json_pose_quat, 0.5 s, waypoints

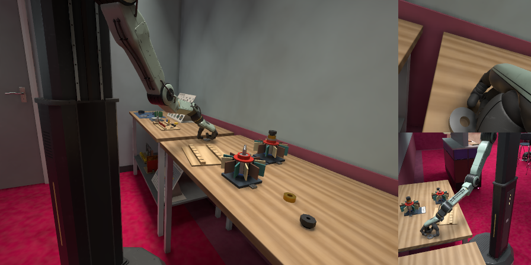R 88 714 7, -14 22 -96, 82 57 1, 30, tips 22 22 130, 22 91 131, 8 53 89, -13 48 80. Base. Camera 624 -440 372, -45 86 -24, 88 47 6
{"arm": {"position": [0.088, 0.714, 0.007], "rotation": [0.115, -0.458, -0.879, -0.068], "gripper": 0.030, "thumb": [0.022, 0.022, 0.130], "index": [0.022, 0.091, 0.131], "middle": [0.008, 0.053, 0.089], "ring": [-0.013, 0.048, 0.080]}, "base": [0.000, 0.000, 0.000]}

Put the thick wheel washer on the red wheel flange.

{"arm": {"position": [0.088, 0.713, -0.002], "gripper": 0.031, "index": [0.021, 0.091, 0.131]}, "base": [0.000, 0.000, 0.001]}
